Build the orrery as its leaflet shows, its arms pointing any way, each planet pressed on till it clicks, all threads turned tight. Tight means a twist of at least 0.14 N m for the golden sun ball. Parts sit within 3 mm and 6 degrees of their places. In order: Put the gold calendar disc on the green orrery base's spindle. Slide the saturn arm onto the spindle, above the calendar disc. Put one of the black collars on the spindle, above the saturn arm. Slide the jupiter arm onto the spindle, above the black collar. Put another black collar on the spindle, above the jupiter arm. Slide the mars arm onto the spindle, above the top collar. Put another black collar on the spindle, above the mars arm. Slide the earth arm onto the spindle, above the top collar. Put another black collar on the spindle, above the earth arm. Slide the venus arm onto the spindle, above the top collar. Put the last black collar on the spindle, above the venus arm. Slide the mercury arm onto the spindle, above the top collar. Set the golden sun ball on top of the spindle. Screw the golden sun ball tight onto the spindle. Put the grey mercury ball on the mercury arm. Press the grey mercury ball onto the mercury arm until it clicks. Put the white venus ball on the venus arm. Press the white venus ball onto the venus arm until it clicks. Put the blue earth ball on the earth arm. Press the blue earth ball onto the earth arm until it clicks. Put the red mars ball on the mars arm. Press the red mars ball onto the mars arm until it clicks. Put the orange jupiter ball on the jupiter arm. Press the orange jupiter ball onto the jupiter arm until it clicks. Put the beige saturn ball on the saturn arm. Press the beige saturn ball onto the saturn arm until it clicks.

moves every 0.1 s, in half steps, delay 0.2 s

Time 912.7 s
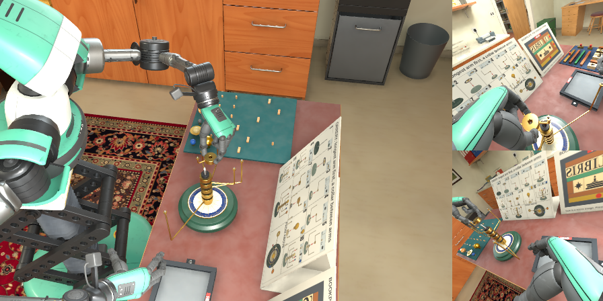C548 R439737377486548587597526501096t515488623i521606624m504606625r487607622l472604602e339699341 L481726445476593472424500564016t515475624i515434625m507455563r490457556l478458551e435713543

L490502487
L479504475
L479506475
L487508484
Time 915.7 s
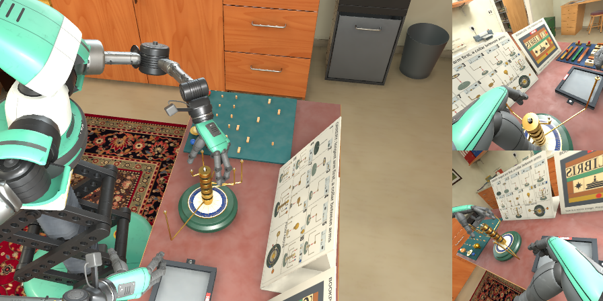C548 R439737377486548587597526501096t515488623i521606624m504606625r487607622l472604602e339700341 L478735440476593471423500564096t515512623i524397625m506396626r490460565l479461559e434717542

L500494500t500497501i500503500m500504499
L500474500t500491501i500508500m500509499
L496452505500498500500t500489501i500510500m500511500
L486440517501492498500t500488501m500513501
L475444536505484497500t500489500i500508499m500513500
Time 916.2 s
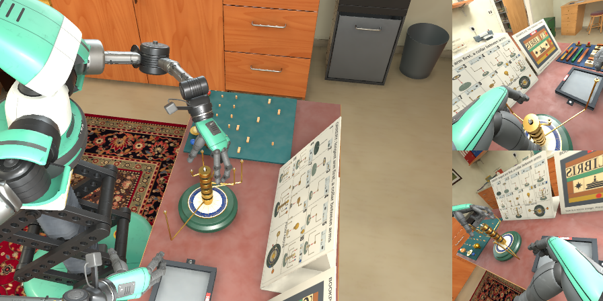C548 R439737377486548587597526501096t515488623i521606624m504606625r487607622l472604602e339700341 L478731441476593471423500564089t515506624i523404627m506400625r490460566l478461559e435715542

L461464556509476495500t500489500i500510500m500512500
L455488570511468493500t500489500i500511500m500510500
L457506574511466493500t500496500i500505500m500505500
L464518572512466495500t500497500i500504500m500504500
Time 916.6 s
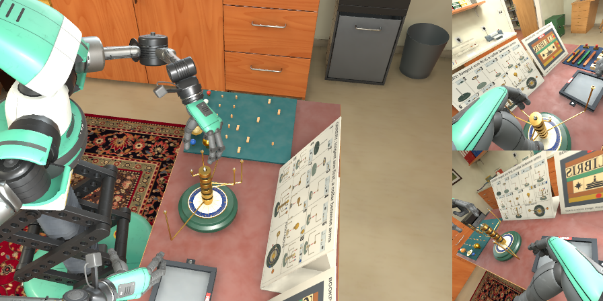C548 R439737377486548587597526501096t515488623i521606624m504606625r487607622l472604602e339700341 L472721450483595473415500553062t515492625i523415626m506415625r490460566l478461559e431710551

L474528569514466496500t500497500
L481536567515466497500e470488540
L489544566514466499500t500497500i500502500m500502500
L498550566514466499500t500499500i501500500m500499500
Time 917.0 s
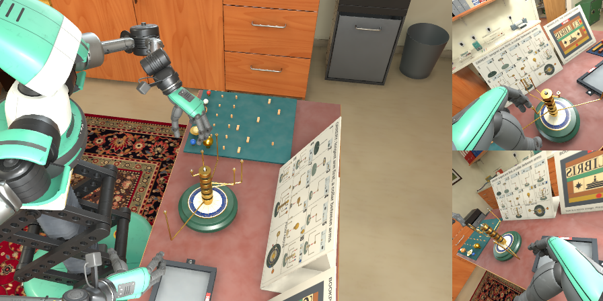C548 R439737377486548587597526501096t515488623i521606624m504606625r487607622l472604602e339700341 L465725465494597478404501529052t515487625i523420626m506420625r490460566l478461559e424709561

L505558563516466500500m500499500
L512564561516466500500i500499500
L517570561516466500500
L523574558514466501500
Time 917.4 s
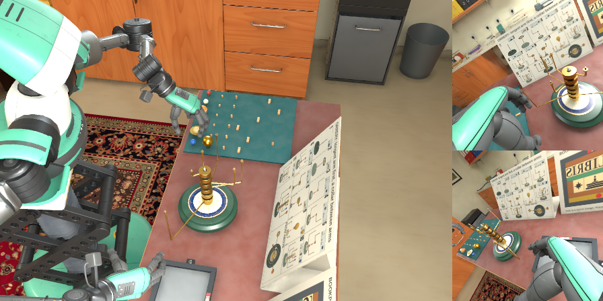C548 R439737377486548587597526501096t515488623i521606624m504606625r487607622l472604602e339700341 L465736479499599488400500504050t515486625i524421626m506420625r490460566l478461559e418711566

L528578554513468500500
L527576549512472502500e493514502
L521564538507484501500
L514546524503494500500
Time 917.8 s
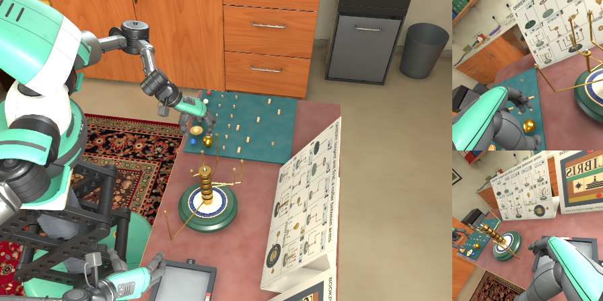C548 R439737377486548587597526501096t515488623i521606624m504606625r487607622l472604602e339700341 L470752492500600497402500480051t515486625i524420626m506420625r490460566l478461559e415715567

L507526511
hold
L500502500
hold
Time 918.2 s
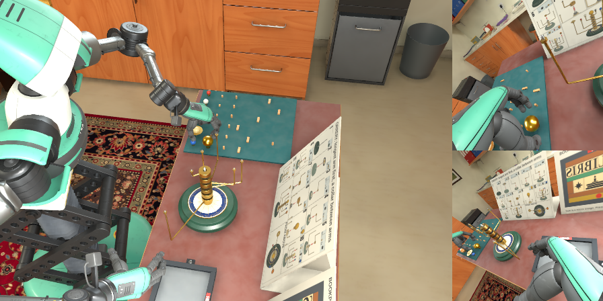C548 R439737377486548587597526501096t515488623i521606624m504606625r487607622l472604602e338700341 L473760496500600499403500475051t515486625i524420626m506420625r490460566l478461559e413716568

L502504504
L507518516500498500500
L513530529
L513538529
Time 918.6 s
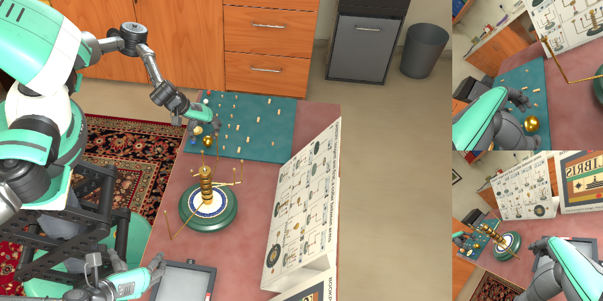C548 R439737377486548587597526501096t515488623i521606624m504606625r487607622l472604602e338700341 L473761498500600500403500475051t515486625i524420626m506420625r490460566l478461559e412716569

L509538523501500498500
L504536514t500495499i500503499m500503499
L502528504500500500500t500498500i500503500m500503500
L500516500t500494500i500503500m500503500
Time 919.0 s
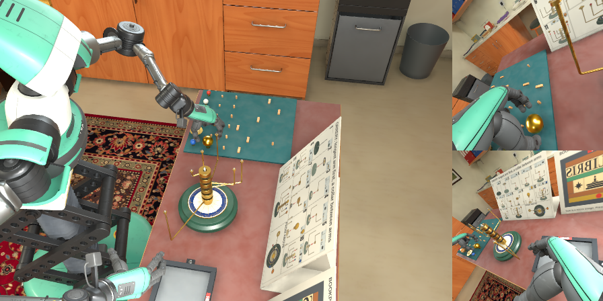C548 R439737377486548587597526501096t515488623i521606624m504606625r487607622l472604602e339700341 L475768503500600500403500474049t515485625i524421625m506420625r490460566l478461559e409717571

Lt500501500i500500501m501500500
Lt500501500m501500500
hold
Lt500496500i500505499m500504500
Lt500495500i500507499m500505500
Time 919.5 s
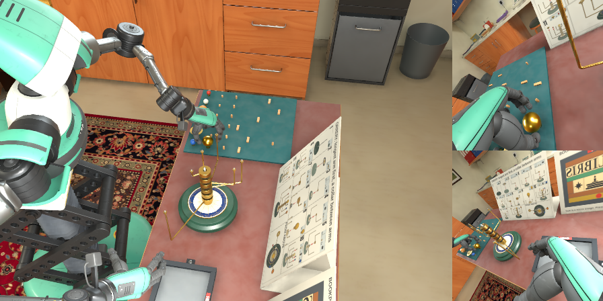C548 R439737377486548587597526501096t515488623i521606624m504606625r487607622l472604602e339700341 L475770503500600500403500474046t515483624i524422626m507423625r490460566l478461559e408718571

L502504501
Lt500496500i500505500m500505500
Lt500496500i500504500m500505500
Lt500496500i500504500
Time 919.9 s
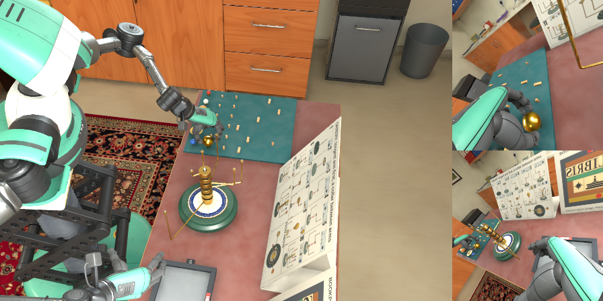C548 R439737377486548587597526501096t515488623i521606624m504606625r487607622l472604602e339700341 L475770503500600500403500474035t515479624i524429625m507428625r490460566l478461559e408718571

Lt500501500i500499500m500505500
Li500499500m500505500
Lt500496499i500502500m499500500
Lt500488498i499505499m500501499r500500499l501500499
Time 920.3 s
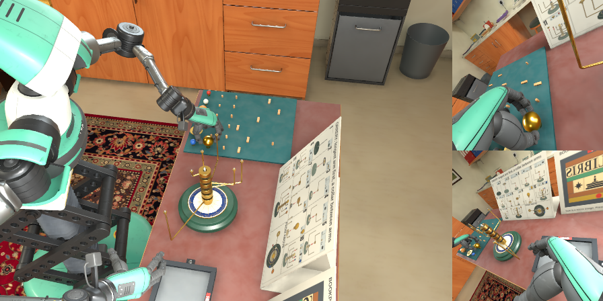C548 R439737377486548587597526501096t515488623i521606624m504606625r487607622l472604602e339700341 L475770503500600500403500474033t515479625i524430625m507433625r490460566l478461559e408718571

L500496500t501485497i499506499m500502498r500500497l501500497
L500480500t501489498
L498458496500498500500t501489498i499506499m500505499r500500497
L498436483500492500500m499505499r500500497l501499497e526478490
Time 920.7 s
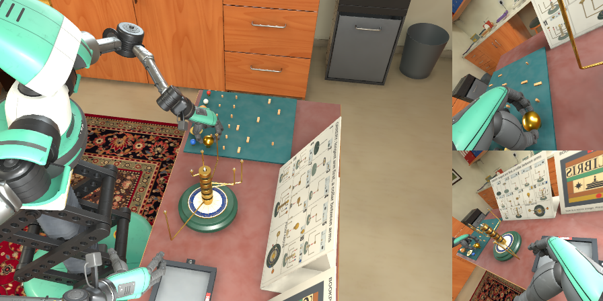C548 R439737377486548587597526501096t515488623i521606624m504606625r487607622l472604602e339700341 L475768503500600500403500474029t515476624i524431625m507432625r490460563l479461557e409717571

L498422467500486500500t501488497i499507498
L497416453500482500500t501487497i499508498m500506498r500500497
L496418445502478501500t501485497i499509498m500507498r500499497l500500498
L496418439502474501500t502485496m500507497l500500498e579478430
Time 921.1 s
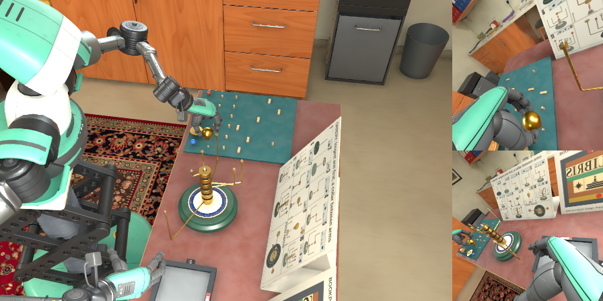C548 R439737377486548587597526501096t515488623i521606624m504606625r487607622l472604602e339699341 L475753497500600500406500466029t515476624i523431625m506432625r490460560l479460554e417714566

L497422435500472500500r500499497e580448426
L496424432500472500500l500499499e574410426
L496426429500472500500t501485496m500506498r500499498l500499499e562374424
L496430427500470500500e548360417
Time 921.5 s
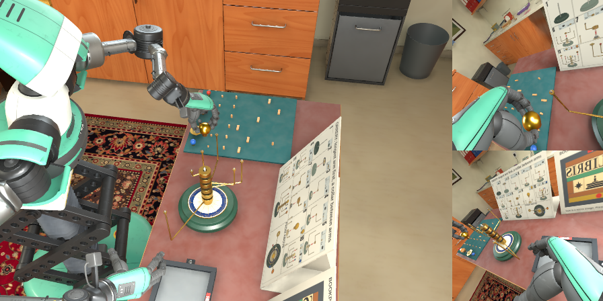C548 R439737377486548587597526501096t515488623i521606624m504606625r487607622l472604602e339700341 L475736483500600500415500448029t515476624i523431625m506433625r490459557l479460552e433704551

L496434424500468500500e531370409
L495442421500466500500r499499499l500499499e517386397
L495450418500466500500e504400394
Re500496500 L496464417499466502500e497422391
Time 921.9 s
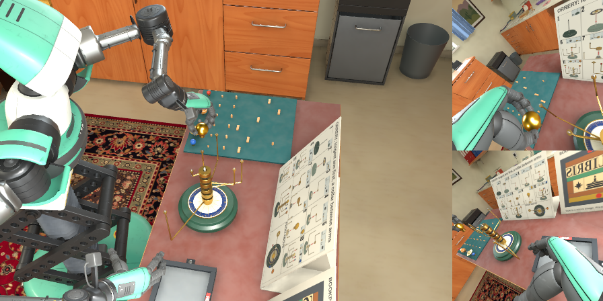C548 R439737377486548587597526501096t515488623i521606624m504606625r487607622l472604602e339700341 L474721467500600501430501429029t515476624i523431625m506433625r490458556l479459551e440677532

L496474417497466500500e490444393
L499490419498466499500e488468389
L509502427498470499500e485482399
L519516448500482500500
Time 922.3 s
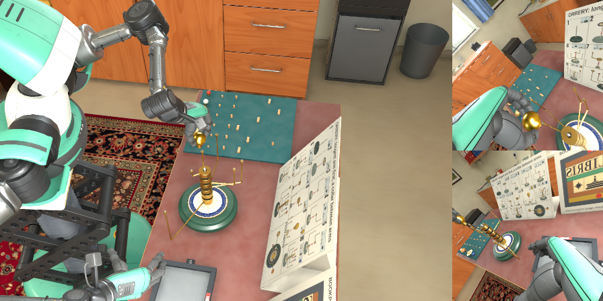C548 R439737377486548587597526501096t515488623i521606624m504606625r487607622l472604602e339699341 L474715449500600500450500413029t515476624i523431625m506433625r490458556l478458551e439665508

L524518471
L516516490
L506506499498500499500
hold
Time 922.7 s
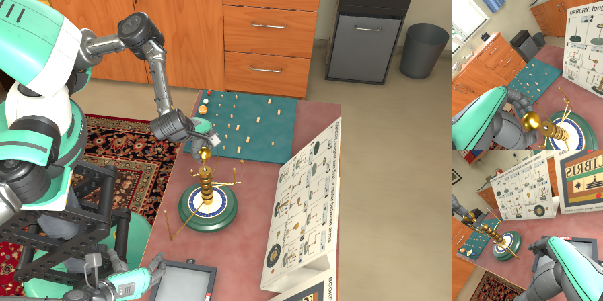C548 R439737377486548587597526501096t515488623i521606624m504606625r487607622l472604602e339699341 L477718441499600501458501409029t515476624i523431625m506433625r490458556l478458551e438666497

hold
L498508496
L498516493
L496520492
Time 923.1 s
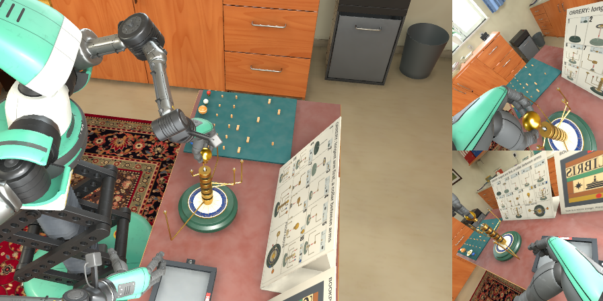C548 R439737377486548587597526501096t515488623i521606624m504606625r487607622l472604602e339699341 L477719441500600500458500409029t515476624i523431625m506433625r490458556l478458551e438667497

L496518492
L497516497
L497512503
L499510504
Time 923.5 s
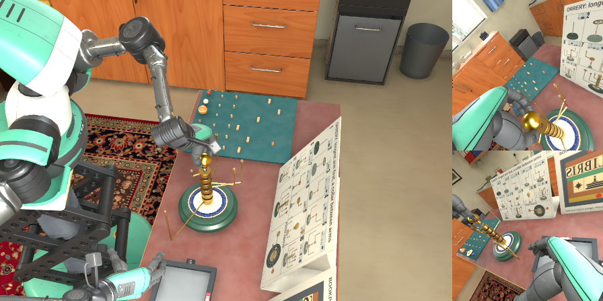C548 R439737377486548587597526501096t515488623i521606624m504606625r487607622l472604602e339699341 L477722439500600500458500409029t515476624i523431625m506433625r490458556l478458551e438668495

L499508504
L499508502
L499508502
L500510500
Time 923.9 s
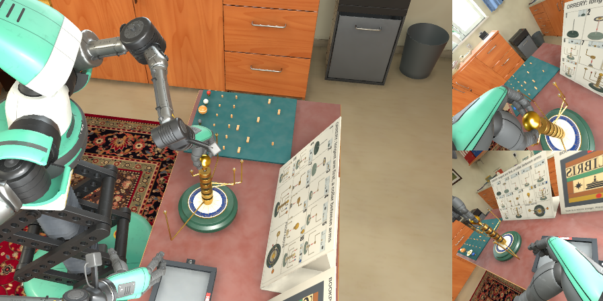C548 R439737377486548587597526501096t515488623i521606624m504606625r487607622l472604602e339699341 L477724440500600500458500409029t515476624i523431625m506433625r490458556l478458551e439669496

L498510499
hold
L500508500
Lt500486497r500499500
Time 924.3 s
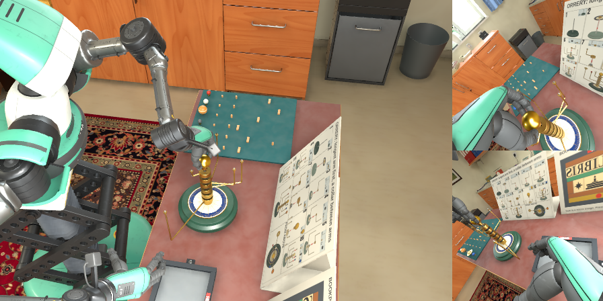C548 R439737377486548587597526501096t515488623i521606624m504606625r487607622l472604602e339699341 L476724440500600500458500409028t515475624i523431625m506433625r490458556l478458551e439669496

hold
L500506500500508500500
L502508501500544500500
L502508501500584500500e510492573
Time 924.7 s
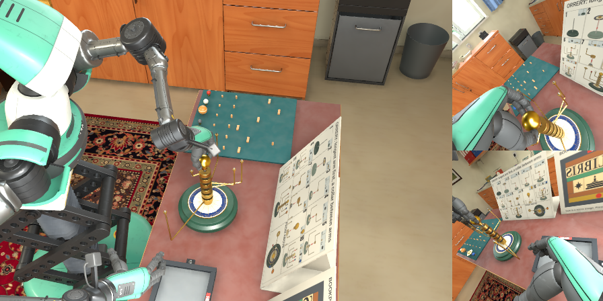C548 R439737377486548587597526501096t515488623i521606624m504606625r487607622l472604602e339699341 L476724440500600500456500410028t514476624i523432625m506433625r490457556l478458551e439669497

L503504503500604500500
L500502503500602500500
L499500502500564500500
L500500500500524500500
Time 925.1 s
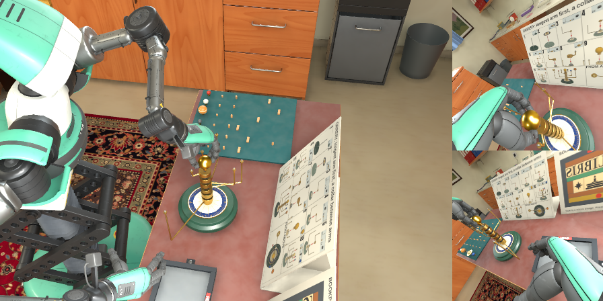C548 R439737377486548587597526501096t515488623i521606624m504606625r487607622l472604602e339699341 L477725440500600500409500458027t514475624i523432625m506434624r490457556l478458551e440668514

hold
hold
L500504500500544500500
L502504501500588500500e492508582
